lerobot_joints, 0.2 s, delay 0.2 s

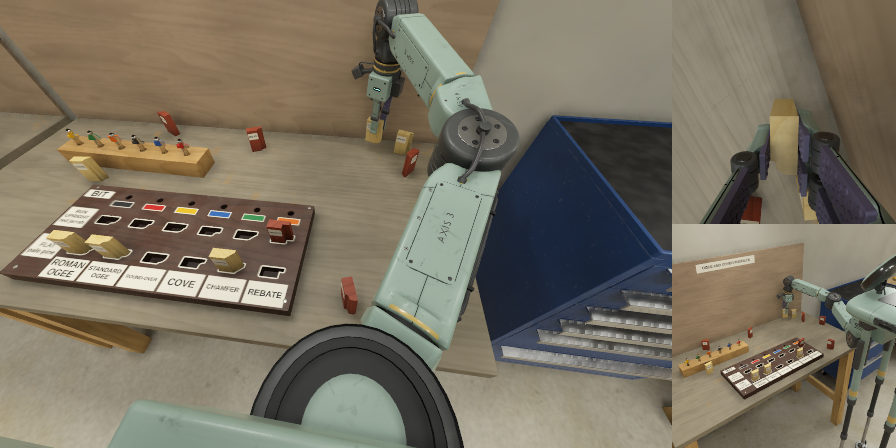R joints 27 104 -86 51 -82 96 -44, 906 -3 88, 9 4 -100, 93 -36 7, 18. Torso joints 607. Base. Head 9 52. Camera 231 11 470, 61 9 -78, 15 -99 0
{"j1.pos": 27.4, "j2.pos": 103.8, "j3.pos": -85.7, "j4.pos": 51.1, "j5.pos": -81.9, "j6.pos": 96.4, "j7.pos": -44.2, "grip.pos": 15, "t1.pos": 607.2, "forward.pos": 0.0, "left.pos": 0.0, "turn_left.pos": 0.0, "pan.pos": 8.6, "tilt.pos": 51.6}

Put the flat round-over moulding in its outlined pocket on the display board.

{"j1.pos": 31.3, "j2.pos": 108.5, "j3.pos": -80.4, "j4.pos": 66.3, "j5.pos": -76.9, "j6.pos": 100.8, "j7.pos": -34.0, "grip.pos": 0, "t1.pos": 606.5, "forward.pos": 0.0, "left.pos": 0.1, "turn_left.pos": 0.0, "pan.pos": 8.6, "tilt.pos": 51.5}
